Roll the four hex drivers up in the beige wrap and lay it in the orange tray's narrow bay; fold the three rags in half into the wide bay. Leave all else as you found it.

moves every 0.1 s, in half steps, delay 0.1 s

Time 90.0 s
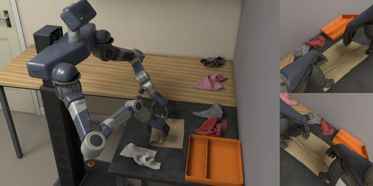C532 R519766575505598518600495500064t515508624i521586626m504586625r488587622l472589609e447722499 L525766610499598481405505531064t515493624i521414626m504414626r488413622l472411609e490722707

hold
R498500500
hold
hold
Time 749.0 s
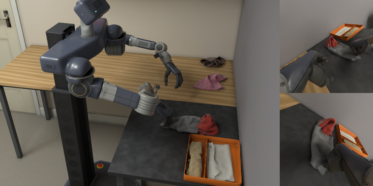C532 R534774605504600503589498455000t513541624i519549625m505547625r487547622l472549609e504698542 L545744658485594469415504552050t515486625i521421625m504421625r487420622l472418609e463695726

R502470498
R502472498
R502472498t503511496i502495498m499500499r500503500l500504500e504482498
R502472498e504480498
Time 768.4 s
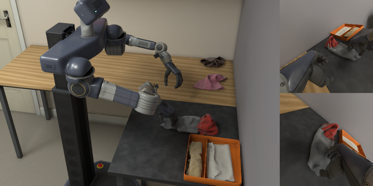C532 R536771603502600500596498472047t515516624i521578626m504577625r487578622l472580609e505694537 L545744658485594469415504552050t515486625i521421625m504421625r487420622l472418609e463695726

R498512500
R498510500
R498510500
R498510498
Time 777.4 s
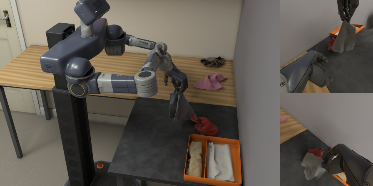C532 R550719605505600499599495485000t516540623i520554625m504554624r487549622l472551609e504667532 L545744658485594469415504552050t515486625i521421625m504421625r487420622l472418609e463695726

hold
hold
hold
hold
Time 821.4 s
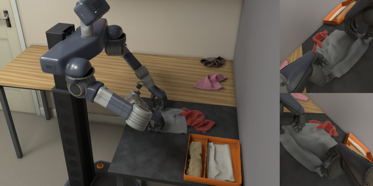C532 R518774598502600505600497503031t515524624i521569626m504570625r488571622l472572609e496701519 L524774642500600494409502542031t515476624i521430625m504430626r487430622l473428609e461706722

R498460500 L498458500e503482508
R498458498 L498456502e507474511
R498460498 L500460502e509474511
R498464498 L500466500e509480509
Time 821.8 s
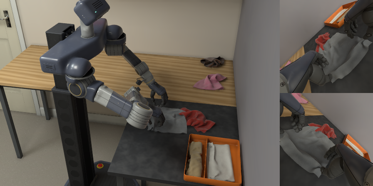C532 R518767598503600505600497503031t515524624i521569626m504570625r488571622l472572609e497697518 L524767642500600494409502542031t515476624i521430625m504430626r487430622l473428609e460703723

R500470496 L502472502500502500500e511476509
R506472494 L508478505498504500500e515466511
R517472489 L517482507496506502500
R527474484 L527484508492510503500
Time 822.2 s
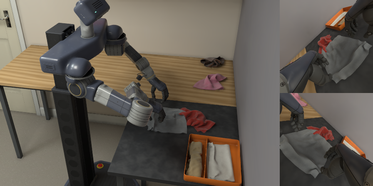C532 R518760597503600505600497503031t515524624i521569626m504570625r488571622l472572609e498693517 L525761643500600494410503543031t515476624i521430625m504430626r487430622l473428609e462697725

R540476481502502498500e494472479 L535486509490516505500
R548478478 L543488511488520505500
R546480477500500498500 L543488511488518505500e577380488
R538486481 L537488511490514505500e568402477
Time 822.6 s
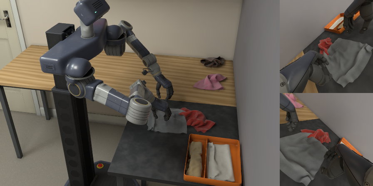C532 R527755593503600506600497502031t515524624i521569626m504570625r488571622l472572609e496688513 L533758645495599487415502553031t515476624i521430625m504430626r487430622l473428609e474678727

R533488484500500498500 L535492511494510504500e543446483
R531490486500500498500 L533494511494510502500e516498495
R539492485 L535494509490514503500e493552510
R545494483500500498500 L539494509488516505500
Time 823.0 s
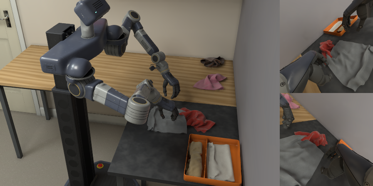C532 R536752590504600505600496503031t515524624i521569626m504570625r488571622l472572609e495685510 L542756648490598482420503561031t515476624i521430625m504430626r487430622l473428609e484666724

R547496484500500496500 L540496507490518505500
R545498483 L536500507492516505500
R545498485 L534500505492514505500
R545498487500500498500e504496504 L534498507492514505500
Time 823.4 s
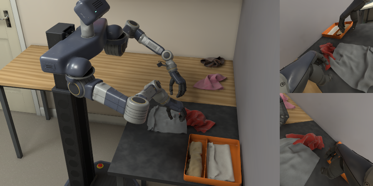C532 R546752587505600505600494503031t515524624i521569626m504570625r488571622l472572609e494684509 L551756650484596476428506570031t515476624i521430625m504430626r487430622l473428609e483682725

R543498489e506494506 L534500507494516506500
R545498489500500496500e506494506 L536502507494514506500
R547498490 L534502505494514506500
R547498490 L532502504494514506500
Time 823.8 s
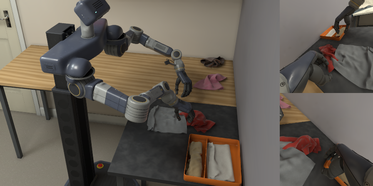C532 R557752584507600505600493503031t515524624i521569626m504570625r488571622l472572609e495683510 L558756651476593472436507577031t515476624i521430625m504430626r487430622l473428609e490690722

R547498490500500498500 L532502502494514506500
R543498491500500496500 L530502502494512504500e544510473
R525498494 L516502501
R506500498 L504500500500502500500
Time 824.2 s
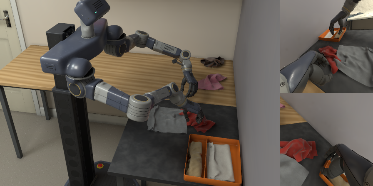C532 R568751582508600505600492503031t515524624i521569626m504570625r488571622l472572609e497683513 L566757652470590470445509583031t515476624i521430625m504430626r487430622l473428609e499694716

hold
hold
hold
hold
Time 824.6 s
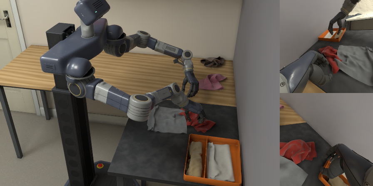C532 R569752582509599506600491503031t515524624i521569626m504570625r488571622l472572609e497684513 L566757652469590470445509583031t515476624i521430625m504430626r487430622l473428609e500694716

hold
hold
R496498498
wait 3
R510500505498488502500t500499500i500501500m500501500r500501500l500501500
R521502512496476504500
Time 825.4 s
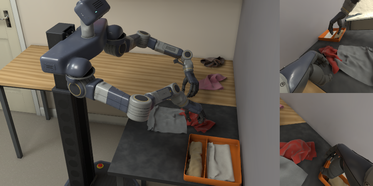C532 R569752582508599505600491504031t515524624i521569626m504570625r488571622l472572609e497684513 L566757652469590470445509583031t515476624i521430625m504430626r487430622l473428609e500694716

R525504516496472502500i500501500
R525506514496472502500e512496521
R523508514496472502500
R521508512498472500500
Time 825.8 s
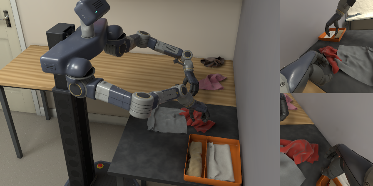C532 R575753586505600503597494525033t515523624i521571626m504571625r488571622l472573609e499683517 L567757652469590470445509583031t515476624i521430625m504430626r487430622l473428609e500694716

R519512513498474500500
R519514511498474502500
R517514513498474502500
R517514511498474500500
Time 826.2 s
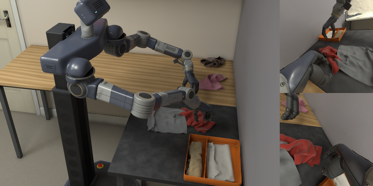C532 R580756589503600502590496544033t515523624i521571626m504571625r488572622l472573609e501686521 L566757652469590470445509583031t515476624i521430625m504430626r487430622l473428609e500694716

R515516513498474500500
R513520511500476500500
R513522511500476500500
R513526511500476500500
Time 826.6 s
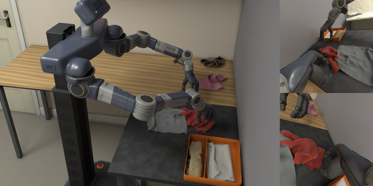C532 R584761592502600502580497560033t515523624i521571626m504571625r488572622l472573609e502693527 L567757652469590470445509583031t515476624i521430625m504430626r487430622l473428609e500694716

R511528511500478498500
R509532509498478498500
R509532509498478500500
R507532509500480500500
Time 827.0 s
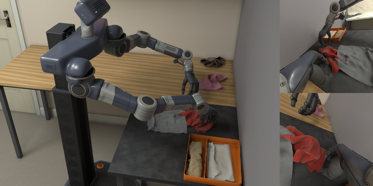C532 R587768594501600502568498573033t515523624i521571626m504571625r488572622l472573609e503700536 L567757652469590470445509583031t515476624i521430625m504430626r487430622l473428609e500694716

R504520506500488498500
hold
hold
hold
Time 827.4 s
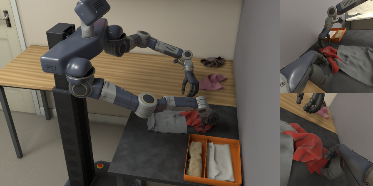C532 R588771596502600502562497578033t515523624i521571626m504571625r488572622l472573609e503702544 L567757652469590470445509583031t515476624i521430625m504430626r487430622l473428609e500694716

hold
hold
R496496500
R494496500
R494496498
